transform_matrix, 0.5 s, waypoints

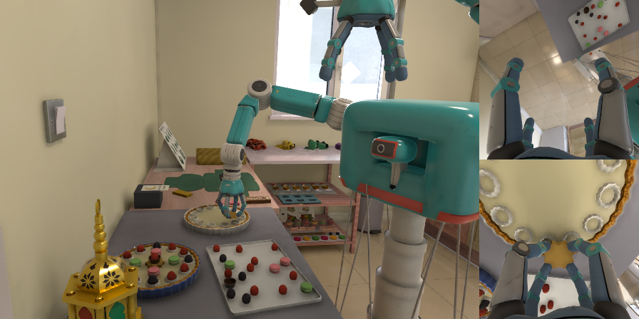R 434 -380 834, 0 0 -100, -66 75 0, 38, tips 0 -26 123, 26 0 123, 0 25 123, -26 0 123. L 523 220 1296, 0 0 -100, 0 -100 0, 126, tips 0 73 123, 73 0 123, 0 -73 123, -73 0 123. Base. Camera 952 605 1272, -47 -85 -21, -88 48 2
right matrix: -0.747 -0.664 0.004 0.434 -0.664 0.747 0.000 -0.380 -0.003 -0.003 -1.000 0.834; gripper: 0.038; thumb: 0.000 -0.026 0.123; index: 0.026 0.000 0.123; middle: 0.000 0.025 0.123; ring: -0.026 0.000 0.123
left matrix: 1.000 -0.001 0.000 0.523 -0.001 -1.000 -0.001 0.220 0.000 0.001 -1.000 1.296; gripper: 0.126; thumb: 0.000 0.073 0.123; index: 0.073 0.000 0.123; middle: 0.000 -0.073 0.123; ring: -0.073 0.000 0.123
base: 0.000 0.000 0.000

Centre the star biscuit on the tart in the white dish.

right matrix: -0.863 -0.505 0.005 0.443 -0.505 0.863 -0.004 -0.471 -0.002 -0.006 -1.000 0.822; gripper: 0.023; thumb: 0.000 -0.023 0.122; index: 0.019 0.000 0.121; middle: 0.000 0.019 0.121; ring: -0.019 0.000 0.121
left matrix: 1.000 -0.001 0.000 0.523 -0.001 -1.000 0.000 0.220 0.000 0.000 -1.000 1.296
